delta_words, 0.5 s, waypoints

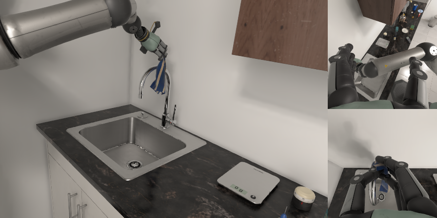R 4 150 1156, 56 55 62, 75 -1 -66, 0, tips 0 -5 141, 23 -6 144, 0 9 150, -23 -7 143. L -156 -168 912, 76 61 -21, -34 11 -94, 126, tips 0 76 145, 23 -74 147, 0 -74 147, -23 -74 147. Camera 1478, 3 34 94, 100 -8 0

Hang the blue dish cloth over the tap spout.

R left 51 down 11 away 51 tipnear 11 tipright 11t500504499i500500500m500484493r500501500 L left 2 away 2
